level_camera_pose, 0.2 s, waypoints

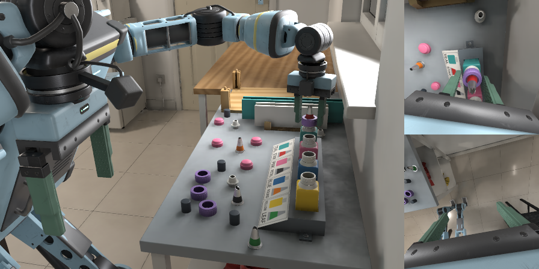R -155 245 398, 0 100 0, -23 0 -97, 110. L 260 402 967, 0 100 -1, 84 0 -54, 48. Base. Camera 515, -2 41 91, 100 5 0
R461561349500600500477500403110 L565601492500600499584500446048 B500500500

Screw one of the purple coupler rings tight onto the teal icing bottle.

L565600492500600499584500446048
